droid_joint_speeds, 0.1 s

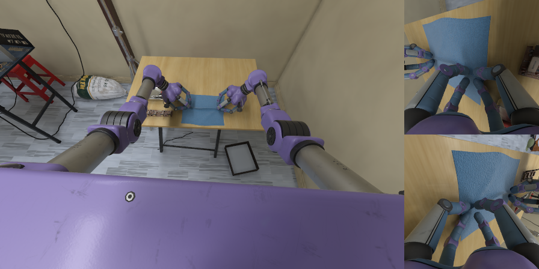R joints 46 -2 31 63 -94 -23, 711 -72 25, 0 59 -81, 71 57 42, 21, tips 0 -19 178, 22 0 179, 0 22 179, -20 1 179. L joints 46 3 31 68 -97 -25, 711 143 24, 0 -59 -81, -71 57 -41, 20, tips 0 19 178, 22 0 179, 0 -21 179, -20 -2 178. Camera 85 4 791, 48 3 -88, 7 -100 0

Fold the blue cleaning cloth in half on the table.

[0.06, 0.01, -0.12, -0.01, 0.06, -0.07, 0.93, 0.000, 0.016, 0.002, -0.017, 0.000, 0.010, 0.000, -0.017, 0.010, 0.025, 0.002, 0.003, 0.05, 0.01, -0.11, -0.01, 0.05, -0.07, 0.94, 0.000, -0.025, 0.001, -0.018, 0.000, -0.002, 0.000, 0.018, -0.002, 0.014, 0.000, -0.001]
